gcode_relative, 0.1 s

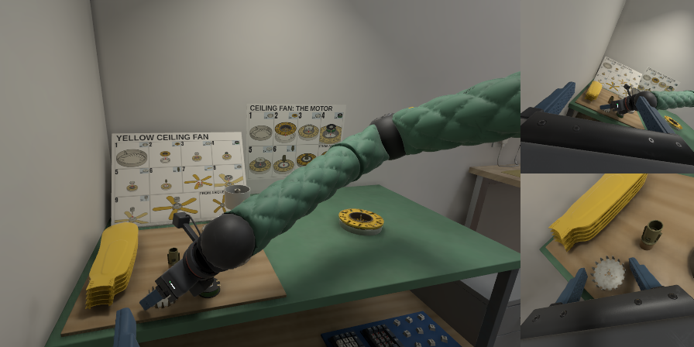R 738 77 29, 67 25 -70, 34 -94 0, 76. L 508 285 213, 91 -41 8, -42 -89 20, 110. Base. Camera 277 292 416, 66 -69 -29, -72 -69 3

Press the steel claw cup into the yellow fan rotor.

T1 G91 G1 X0.0 Y0.0 Z0.0 A-0.1 B0.2 C0.0 S46.8
